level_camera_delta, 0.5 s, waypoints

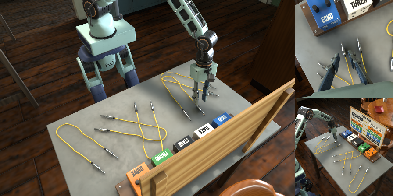R 231 699 614, 7 99 -15, -91 0 -41, 34. Base. Camera 769, -2 75 66, 100 2 0

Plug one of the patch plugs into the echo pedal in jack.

R501545500 B500500500
